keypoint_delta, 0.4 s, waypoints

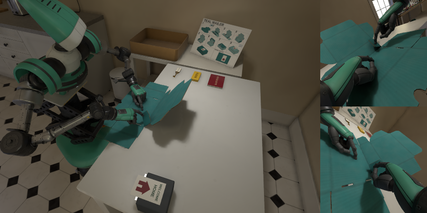R -143 693 603, 24 97 9, 89 -26 38, 0, tips 33 78 94, 29 111 121, 5 41 64, -9 38 58, -22 38 55. L -132 741 779, 7 92 -39, -63 35 70, 0, tips 33 -78 94, 29 -109 121, 5 -40 64, -10 -38 59, -22 -37 54. Base. Camera 1476, 0 69 72, 100 -1 0

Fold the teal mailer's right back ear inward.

R520517523504499487506499481t500500500i500499500m500500500r500500500l500500500 L503510498493503508494505508t500500500i496516504m500500501r500501500l500501500 B500500500
